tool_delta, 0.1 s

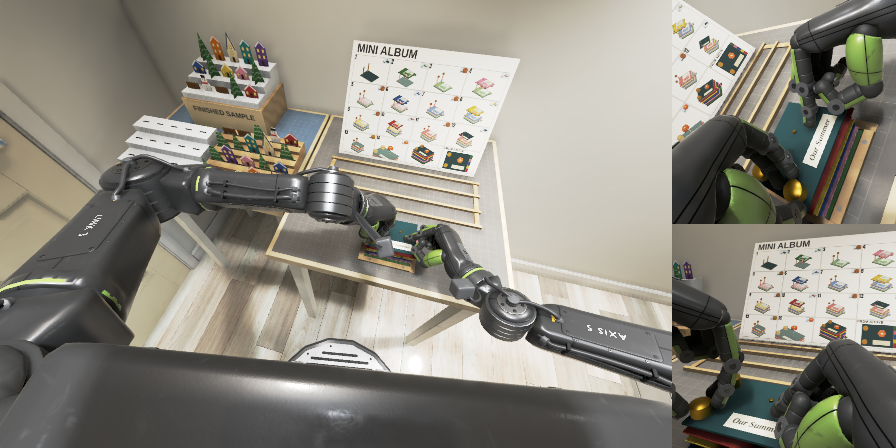R 163 485 274, -61 66 44, 25 -37 90, 0, tips 21 44 80, 17 51 125, 6 44 74, -10 40 66, -22 39 60. L 83 473 281, 0 100 0, -79 0 -61, 17, tips 15 -30 124, 24 -63 125, 6 -62 125, -9 -40 66, -21 -39 59. Base. Head 5 57. Camera 548, 0 83 55, 100 0 0

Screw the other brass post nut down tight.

R499499502500500500500t500500500i499505501m500500500r500500500l500500500 L499500500500500548495t500496499i500502501m500501501r500501500l500500500 B500500500
